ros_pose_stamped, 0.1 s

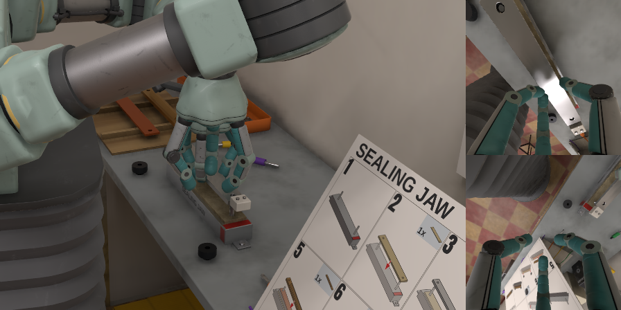R 353 -74 199, 0 0 -100, 97 24 0, 41, tips 0 -29 146, 25 14 146, -25 14 147. L 398 163 75, -1 1 -100, 98 19 -1, 17, tips 0 37 146, 4 -4 145, -5 -4 144. Base. Camera 132 -972 688, 24 86 -44, 97 -25 4
right_pose: {position: {x: 0.3526, y: -0.0737, z: 0.1993}, orientation: {x: -0.616, y: -0.788, z: -0.001, w: 0.002}}
right_gripper: {position: 0.0415}
right_thumb: {thumb_x: 0.0000, thumb_y: -0.0291, thumb_z: 0.1465}
right_index: {index_x: 0.0250, index_y: 0.0143, index_z: 0.1464}
right_middle: {middle_x: -0.0246, middle_y: 0.0139, middle_z: 0.1467}
left_pose: {position: {x: 0.3979, y: 0.1627, z: 0.0754}, orientation: {x: -0.637, y: -0.771, z: 0.000, w: 0.007}}
left_gripper: {position: 0.0168}
left_thumb: {thumb_x: 0.0000, thumb_y: 0.0373, thumb_z: 0.1455}
left_index: {index_x: 0.0039, index_y: -0.0038, index_z: 0.1449}
left_middle: {middle_x: -0.0052, middle_y: -0.0037, middle_z: 0.1441}
base: {forward: 0.0000, left: 0.0000, turn_left: 0.000}

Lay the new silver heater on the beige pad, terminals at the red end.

right_pose: {position: {x: 0.3525, y: -0.0738, z: 0.1994}, orientation: {x: -0.616, y: -0.788, z: -0.001, w: 0.002}}
right_gripper: {position: 0.0414}
right_thumb: {thumb_x: 0.0000, thumb_y: -0.0292, thumb_z: 0.1465}
right_index: {index_x: 0.0247, index_y: 0.0137, index_z: 0.1462}
right_middle: {middle_x: -0.0248, middle_y: 0.0139, middle_z: 0.1462}
left_pose: {position: {x: 0.3978, y: 0.1626, z: 0.0728}, orientation: {x: -0.637, y: -0.771, z: -0.001, w: 0.007}}
left_gripper: {position: 0.0349}
left_thumb: {thumb_x: 0.0000, thumb_y: -0.0018, thumb_z: 0.1262}
left_index: {index_x: -0.0330, index_y: 0.0195, index_z: 0.1009}
left_middle: {middle_x: 0.0311, middle_y: 0.0185, middle_z: 0.1018}
base: {forward: -0.0001, left: 0.0001, turn_left: 0.000}
